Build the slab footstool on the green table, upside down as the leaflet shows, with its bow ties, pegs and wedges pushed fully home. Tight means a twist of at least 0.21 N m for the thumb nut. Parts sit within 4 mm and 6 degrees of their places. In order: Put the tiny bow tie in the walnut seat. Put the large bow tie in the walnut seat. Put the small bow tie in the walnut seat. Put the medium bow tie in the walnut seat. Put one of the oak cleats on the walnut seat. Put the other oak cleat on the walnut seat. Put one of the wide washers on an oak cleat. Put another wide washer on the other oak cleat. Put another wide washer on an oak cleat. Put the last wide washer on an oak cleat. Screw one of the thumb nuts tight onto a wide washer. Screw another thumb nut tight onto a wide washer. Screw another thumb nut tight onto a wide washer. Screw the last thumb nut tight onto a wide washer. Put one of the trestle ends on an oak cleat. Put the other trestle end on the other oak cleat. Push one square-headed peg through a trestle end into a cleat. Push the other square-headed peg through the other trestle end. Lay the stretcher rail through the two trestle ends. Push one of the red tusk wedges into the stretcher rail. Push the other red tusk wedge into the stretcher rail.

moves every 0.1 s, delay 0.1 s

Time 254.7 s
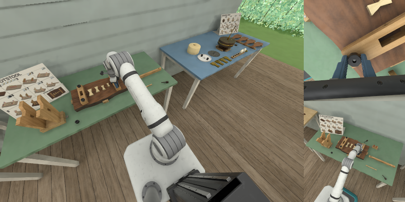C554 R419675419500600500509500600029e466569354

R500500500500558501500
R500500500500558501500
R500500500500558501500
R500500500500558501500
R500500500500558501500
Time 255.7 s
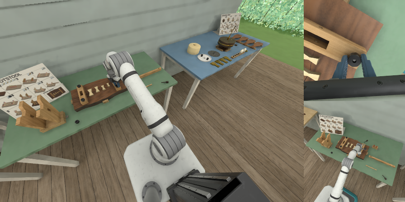C554 R419675419500600501579500439029e466569354

R500500500500558501500
R500500500500558501500
R500500500501549501500
R500500500501528501500
R499500500500510500500
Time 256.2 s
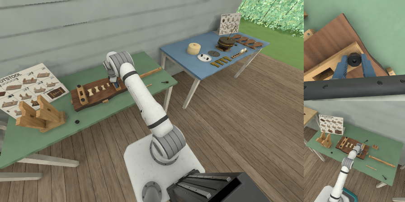C554 R419675419500600501496501400029e466568354

hold
hold
R500500500500508500500
R500500500500514501500
R500500500500511501500
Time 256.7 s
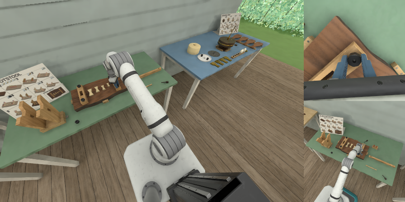C554 R419675419500600500485500401029e466569354

hold
hold
hold
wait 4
R500500500501515500500
R500501500501527500500
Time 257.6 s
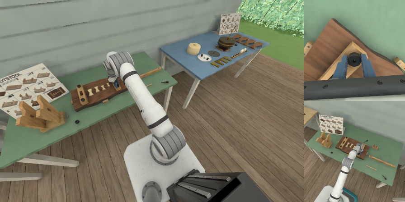C554 R419675419500600500471500404029e466569354

R500500500500521500500
hold
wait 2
R500500500500502500518
hold
hold
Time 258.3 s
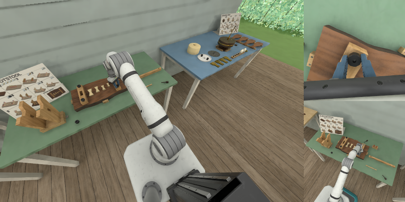C554 R419675419500600500455500411028e466569354

hold
R500500500
hold
R500494499
R500483499500499500500
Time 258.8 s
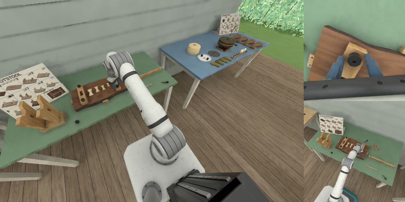C554 R419675419500600500454500411046e466568354

R493475491500494500500
R481475477500485500500
R471479465500478500500
R466483460500474500500
R465489458500473500503
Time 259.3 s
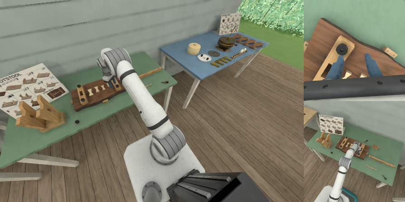C554 R410664409500600501477501403046e462559345

R464497457500472500500
R464504456500472499500
R464508457500472500500
R464512458500472500500
R464514459500473500500
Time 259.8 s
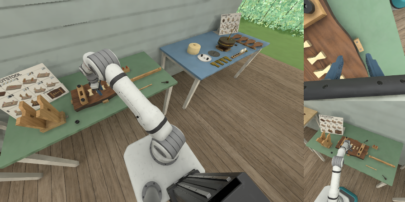C554 R391664386500600501528501404049e452559333

R464516459500473500500
R465517458500473500500
R465517459500474500500
R465517459499474500500
R465517459499473500500
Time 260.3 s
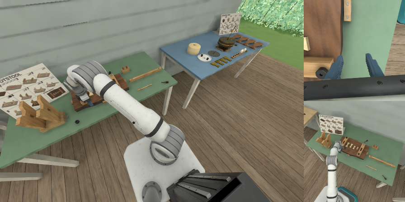C554 R372673364500600501571501430049e440566323

R465516459500473500500
R466516459500474500500
R467516460500475500500
R471513465500478501500
R477510473500483501500
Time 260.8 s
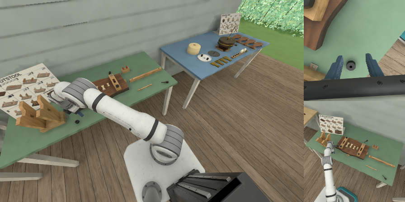C554 R354682342500600501596500471049e430579312

R486506483500489500500
R494503493500495500500
hold
R500499500
hold
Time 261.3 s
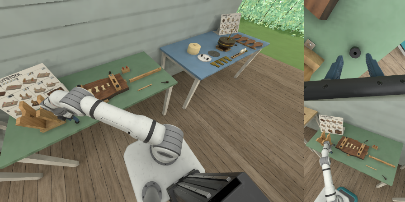C554 R349684336500600501599500485049e427582310

R500502500500504500500
R501506501499511500500
R501509501499516500500
R501510500499518500500
R501511500500515500500
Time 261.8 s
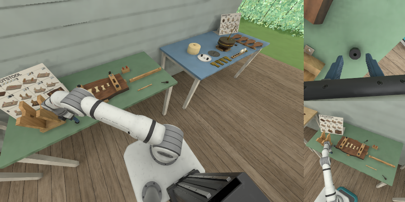C554 R349687336500600500595500468049e427585310

R501513500
R500512500
R500508500
R500504500
hold
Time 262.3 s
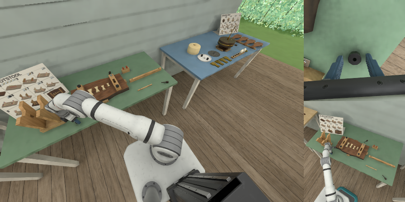C554 R349693336500600500591500459049e426588311

hold
R500500500500500500460
R500500500500500500460
R501500500500500500460
R501500500500500500460
R500499500500500500464
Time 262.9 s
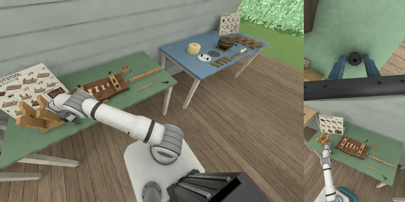C554 R349693336500600500591500459031e426588311

hold
hold
hold
R500487500
R500472500
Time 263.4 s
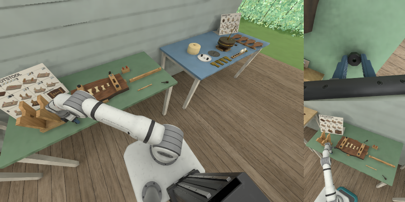C554 R349691336500600500591500459029e427587310

R501455500
R501445499
R501439500
R501438500
R501439500
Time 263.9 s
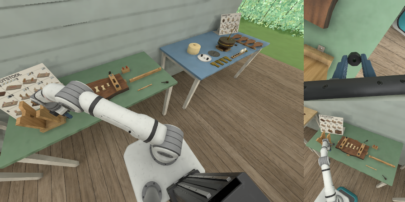C554 R349663336500600500591500459029e432570309

R501442500
R501452500
R501465500
R500482500
hold
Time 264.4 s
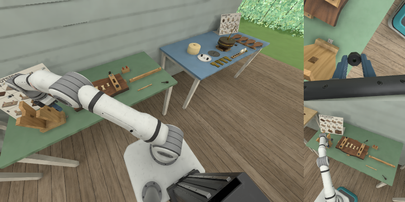C554 R349640336500600500591500459029e436562307

R500500500
hold
hold
B503500501
B507500501
B512500503
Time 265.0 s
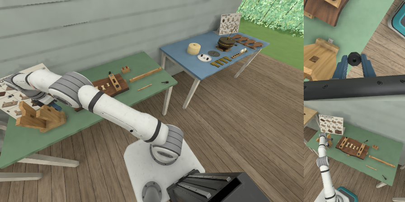C554 R349640336500600500591500459029e435562308

B517500505
B522500507
B527500509
B531501511
B535501512
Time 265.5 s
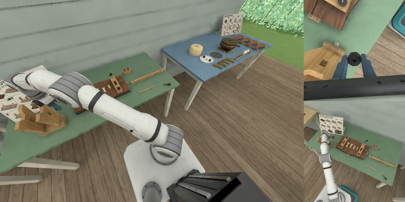C554 R349640336500600500591500459029e435562309

B540501512
B543502512
B546502512
B548502511
B549502510
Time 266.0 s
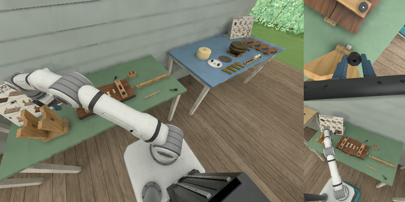C554 R349640336500600500591500459029e434562310

B550503509
B551503508
B551503506
B550503504
B548503503
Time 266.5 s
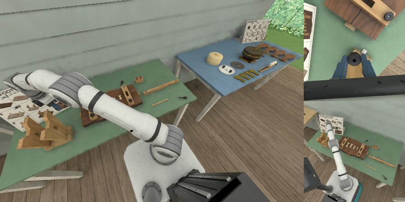C554 R349640336500600500591500459029e435562309

R500499499 B547503502
B545504502
B543504502
B540504499
B536504497
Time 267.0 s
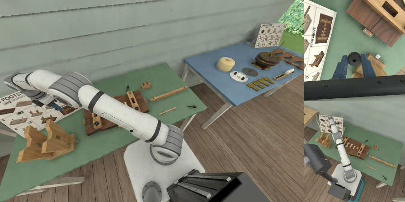C554 R349640336500600500591500459029e435562309

B532504496
B528504495
B523505493
B518505492
B513505492
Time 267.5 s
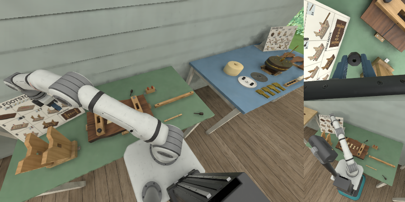C554 R349640336500600500591500459029e436562308

B508505493
hold
hold
hold
hold
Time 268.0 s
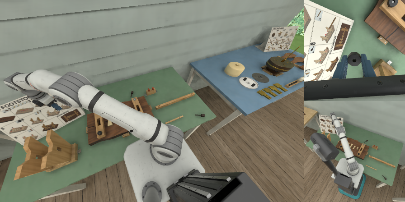C554 R349640336500600500591500459029e436562307

hold
hold
hold
R502500501500499500500 B500500500
R510499504500491500500
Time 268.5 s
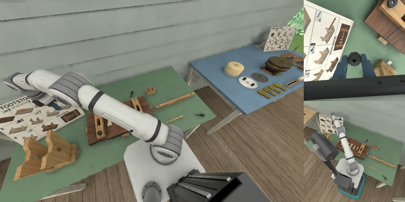C554 R349640336500600500591500460029e436562307

R520498507500481500500
R533498512500471500500
R542499516500463500500
R547499518500457499500
R549501519501454499500
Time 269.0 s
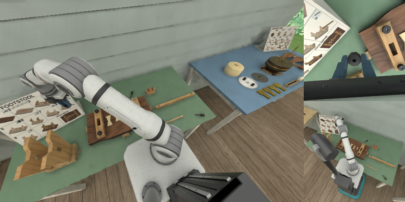C554 R367640343500600500599500515029e448547310

R550503519501453499500
R551505519500453499500
R550506519500453499500
R549508519501453499500
R549509519501453499500
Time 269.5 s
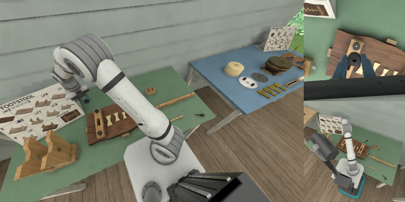C554 R394643353500600500552500585029e463535313

R549511519500453499500
R549512519500454499500
R549513519501454499500
R549512519501454500500
R549513518500453499500
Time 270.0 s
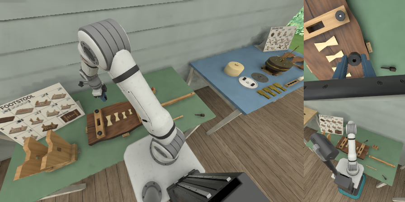C554 R420650364499600500470500595029e475529318

R549513519500453499500
R549513519501453499500
R549513519501453499500
R549513519501453499500
R547513518500455499500
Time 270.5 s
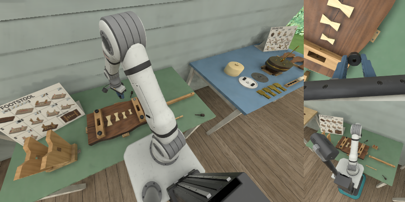C554 R447657374500600500408500538029e485528325

R544511517500458499500
R536509514500466500500
R525506510500475500500
R513504505501486499500
R504501501
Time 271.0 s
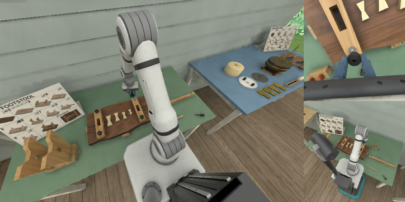C554 R463661380500600500401500485029e491529330

hold
hold
R500508501
R500517502499500501500
R500521502
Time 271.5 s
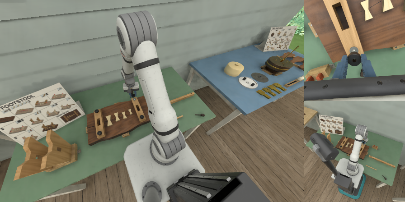C554 R463665381500600500401500484029e490531332

R501519502
R501514501
R500510500
R500508500
R500507500
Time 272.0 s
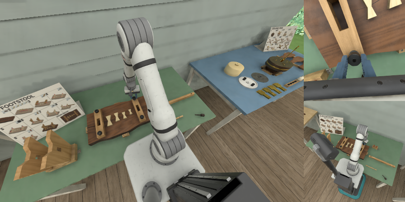C554 R463672381499600500401499484029e488535337

hold
hold
R500501500499524500500
R500501500499548500500
R500502500500557500500
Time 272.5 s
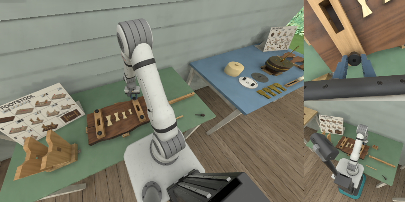C554 R463673381500600499402500518028e488535338

R500502500500558500500
R500501500499558500500
R500501500499558501500
R500501500500558501500
R500501500500558500500
